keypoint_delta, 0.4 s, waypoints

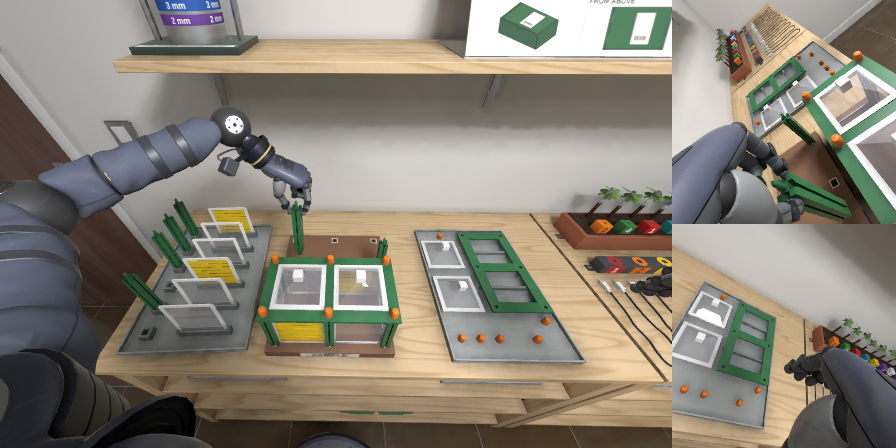R 467 345 155, 0 100 0, 31 0 95, 96, tips 15 -12 123, 21 106 124, 4 106 125, -13 107 122, -28 104 102. L -93 389 452, 1 100 0, -100 1 1, 8, tips 16 -29 124, 19 -59 126, 7 -45 63, -10 -43 56, -22 -42 51. Base. Head 18 44. Camera 695, 0 70 72, 100 0 0

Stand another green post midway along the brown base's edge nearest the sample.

R500500500t500500500r500500500l500500500 L559577507511499501495499501t505466485i503532483m500501500r500500500l500500500 B500500500 E500500
